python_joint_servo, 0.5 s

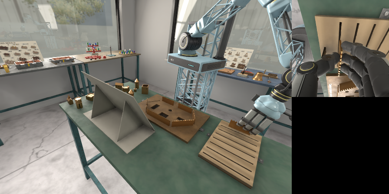R joints -80 49 -4 96 -10 47 69, 252 623 72, 14 -24 -96, 95 29 6, 0, tips 0 -12 175, 30 10 178, 0 11 177, -30 11 178. Torso joints 608. Base. Camera 948 793 483, -46 -75 -47, -86 51 3
arm.servo_j([-1.401, 0.856, -0.071, 1.676, -0.183, 0.824, 1.198])
arm.gripper.move(0.000)
arm.move_thumb(0.000, -0.012, 0.175)
arm.move_index(0.030, 0.010, 0.178)
arm.move_middle(0.000, 0.011, 0.177)
arm.move_ring(-0.030, 0.011, 0.178)
torso.move(0.608)
base.move(0.000, 0.000, 0.000)

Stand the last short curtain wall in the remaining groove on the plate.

arm.servo_j([-1.333, 0.684, -0.130, 1.892, -0.076, 0.740, 1.338])
arm.gripper.move(0.001)
arm.move_thumb(0.000, 0.000, 0.170)
arm.move_index(0.030, 0.005, 0.175)
arm.move_middle(0.000, 0.005, 0.175)
arm.move_ring(-0.030, 0.005, 0.175)
